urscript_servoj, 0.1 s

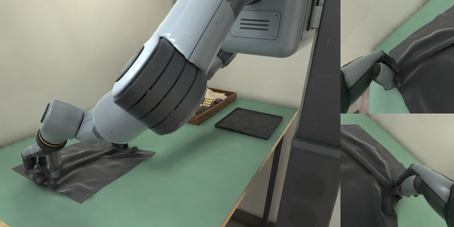R joints 38 15 -87 86 1 -76 98, 449 92 798, -2 -1 -100, 100 -2 -2, 0, tips 16 41 125, 24 53 126, 6 51 126, -13 41 59. L joints -8 58 -33 104 15 -36 49, 464 347 796, -2 -1 -100, -100 1 2, 17, tips 17 -30 123, 25 -63 124, 6 -64 124, -13 -40 67. Torso joints 759. Base. Camera -128 745 1224, 48 -81 -34, -85 -52 4
servoj([0.6657, 0.2535, -1.5248, 1.4951, 0.0260, -1.3178, 1.7144]) # right
rq_move(255) # right
set_thumb([0.016, 0.041, 0.125]) # right
set_index([0.024, 0.053, 0.126]) # right
set_middle([0.006, 0.051, 0.126]) # right
set_ring([-0.013, 0.041, 0.059]) # right
servoj([-0.1457, 1.0064, -0.5814, 1.8140, 0.2626, -0.6254, 0.8584]) # left
rq_move(210) # left
set_thumb([0.017, -0.030, 0.123]) # left
set_index([0.025, -0.063, 0.124]) # left
set_middle([0.006, -0.064, 0.124]) # left
set_ring([-0.013, -0.040, 0.067]) # left
set_torso([0.759])
set_base([0.000, 0.000, 0.0000])

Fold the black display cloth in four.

servoj([0.6656, 0.2621, -1.5180, 1.5173, 0.0286, -1.3314, 1.7081]) # right
set_thumb([0.021, 0.075, 0.109]) # right
set_index([0.023, 0.034, 0.118]) # right
set_middle([0.006, 0.035, 0.116]) # right
set_ring([-0.013, 0.042, 0.058]) # right
servoj([-0.1499, 1.0185, -0.5767, 1.8306, 0.2709, -0.6356, 0.8593]) # left
rq_move(211) # left
set_index([0.025, -0.062, 0.124]) # left
set_middle([0.006, -0.063, 0.125]) # left
set_base([0.000, 0.000, 0.0002])
